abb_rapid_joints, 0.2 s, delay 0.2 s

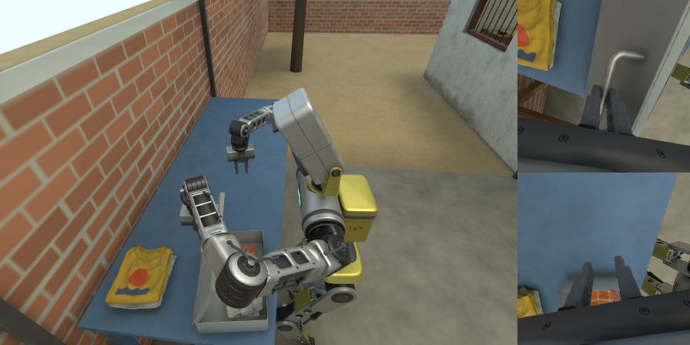R joints 115 66 -94 125 -71 99 135, 335 -250 273, 0 0 -100, -97 -26 0, 30. L joints 123 33 -104 101 115 -89 -22, 424 121 311, 5 1 -100, -100 -7 -5, 10. Torso joints 398. Base. Camera 217 635 1013, 4 -76 -65, -100 -4 -1
T_ROB_R: MoveAbsJ [114.8,65.9,-94.3,124.7,-70.9,99.1,135.2], vmax, fine, tool0;
T_ROB_R: g_MoveTo 29.6;
T_ROB_L: MoveAbsJ [123.0,33.5,-103.9,100.5,114.8,-89.4,-22.4], vmax, fine, tool0;
T_ROB_L: g_MoveTo 9.8;
Set_torso [397.5];
Set_base [0.0,0.0,0.0];

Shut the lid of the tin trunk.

T_ROB_R: MoveAbsJ [114.9,65.8,-94.3,124.8,-70.9,99.1,135.3], vmax, fine, tool0;
T_ROB_L: MoveAbsJ [124.0,36.6,-103.1,111.1,114.6,-87.4,-14.6], vmax, fine, tool0;
T_ROB_L: g_MoveTo 0.0;
Set_base [0.1,0.0,0.0];
